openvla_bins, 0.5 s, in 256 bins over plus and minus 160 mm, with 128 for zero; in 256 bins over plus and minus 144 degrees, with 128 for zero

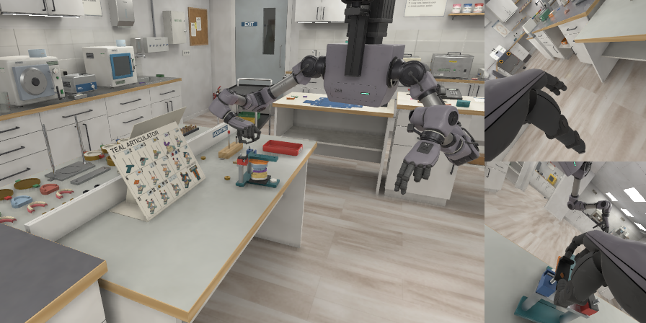R 39 -87 1508, 27 94 23, 86 -13 -49, 22, tips 15 21 109, 23 71 109, 5 45 63, -12 43 56, -28 40 51. L 518 68 1006, 0 93 37, 76 -24 61, 96, tips 15 10 124, 26 -103 125, 5 -104 125, -11 -40 66, -27 -37 59. Base. Camera 650, 0 -93 -37

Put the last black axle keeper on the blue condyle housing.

129 132 131 128 128 128 20 128 128 128 128 128 128 128 128 128 128 128 128 128 128 128 128 128 128 128 128 128 255 128 128 128 128 128 128 128 128 128 128 128 128 128 128 128 128 128 128
